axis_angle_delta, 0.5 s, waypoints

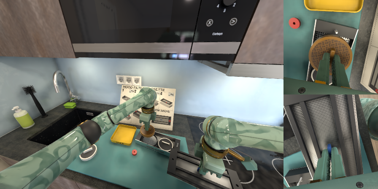R 390 -160 113, -1 -2 -100, -99 16 1, 5. L 544 89 120, 0 -1 -100, 99 -16 0, 7. Base. Camera 141 21 539, 87 22 -45, 24 -97 0

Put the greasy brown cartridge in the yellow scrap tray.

right position: 0.0 0.1 0.1; rotation: -0.98 -0.06 -0.21 0.1; gripper: 0.0
left position: 0.2 15.1 -1.3; rotation: 0.38 0.93 -0.04 0.1; gripper: 0.0
base: 0.0 0.0 0.0
